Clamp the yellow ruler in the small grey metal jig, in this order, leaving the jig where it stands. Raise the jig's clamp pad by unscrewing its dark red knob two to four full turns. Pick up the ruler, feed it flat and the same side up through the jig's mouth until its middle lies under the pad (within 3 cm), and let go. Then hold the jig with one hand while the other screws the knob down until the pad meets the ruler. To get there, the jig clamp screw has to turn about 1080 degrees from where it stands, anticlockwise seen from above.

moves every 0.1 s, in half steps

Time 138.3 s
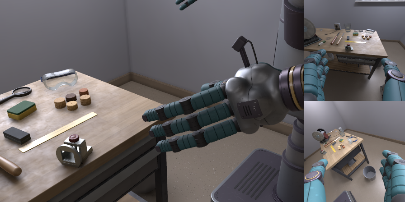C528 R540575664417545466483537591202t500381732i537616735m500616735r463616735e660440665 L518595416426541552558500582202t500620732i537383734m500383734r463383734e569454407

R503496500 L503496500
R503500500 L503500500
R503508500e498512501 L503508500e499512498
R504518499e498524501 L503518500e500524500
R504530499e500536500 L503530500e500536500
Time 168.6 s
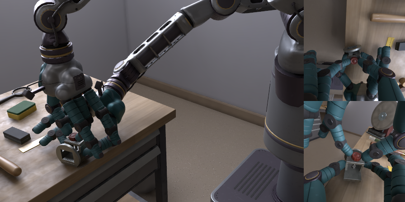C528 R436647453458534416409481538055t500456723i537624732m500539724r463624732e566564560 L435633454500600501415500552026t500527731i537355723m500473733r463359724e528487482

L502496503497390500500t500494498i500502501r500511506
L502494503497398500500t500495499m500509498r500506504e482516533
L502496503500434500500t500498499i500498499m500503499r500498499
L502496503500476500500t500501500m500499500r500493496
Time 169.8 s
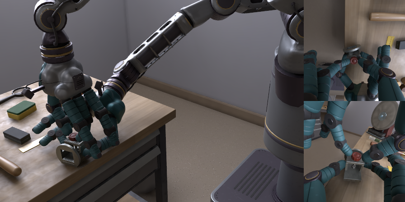C528 R436647453458534416409481538055t500456723i537624732m500539724r463624732e566564560 L435633455500600499429500571029t500529731i537356723m500471733r463361725e528487481

L503494500500590500500t500499500i500481485m500502500r500476483
L503494500500546500500t500496499i500486489m500507499r500483489
Lt500493498i500496496m500512497r500499499
Lt500493498i500509507r500508506
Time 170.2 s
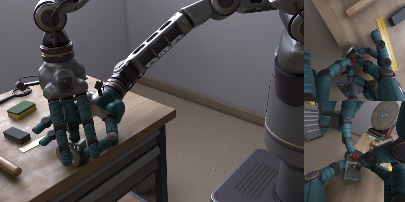C528 R436647453458534416409481538055t500456723i537624732m500539724r463624732e566564560 L435633455500600499465501594027t500528731i537344714m500473734r463345715e530487478

L503496500503476500500t500492498i500510507m500511497r500510507
L503496500501434502500i500511507r500511507
L504496502500402500500i500511507m500511497r500511507e484512522
L502496503500390500500i500511507r500511506
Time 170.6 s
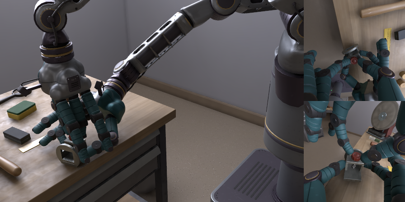C528 R436647453458534416409481538055t500456723i537624732m500539724r463624732e566564560 L435633455500600500430500571026t500527731i537358723m500473734r463360725e529487480

L501496502500388500500i500511506m500512496r500509505
L504496502498390501500i500509505r500508504
L504496502498394501500t500494498i500504502m500510497r500506503
L502496503498428501500t500498499i500498499m500504499r500500499
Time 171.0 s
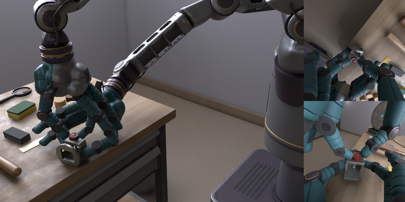C528 R436647453458534416409481538055t500455723i537624732m500539724r463624732e566564560 L435633454500600501400500507025t500527731i537369729m500473734r463369729e527488487

L502496503499470498500t500501500i500495498m500499500r500495498
Lm500499500
L504496502500508500500t500502500i500498499m500498500
L504498502498542501500t500501500
